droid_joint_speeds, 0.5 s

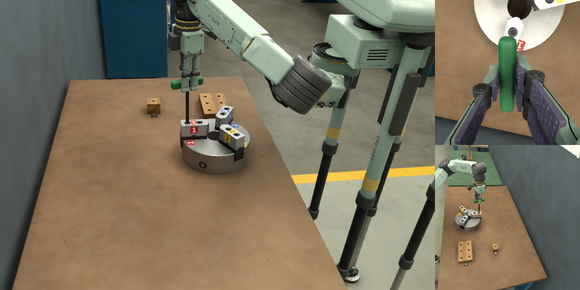R joints -58 110 63 106 61 109 105, 633 0 1060, 0 0 -100, -31 95 0, 17. Torso joints 618. Base. Camera 745 1013 1544, -16 -82 -55, -99 16 5

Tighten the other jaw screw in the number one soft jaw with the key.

[0.04, -0.05, -0.05, 0.00, 0.03, 0.07, 1.67, 1.00, -0.001, 0.000, 0.000, 0.000]
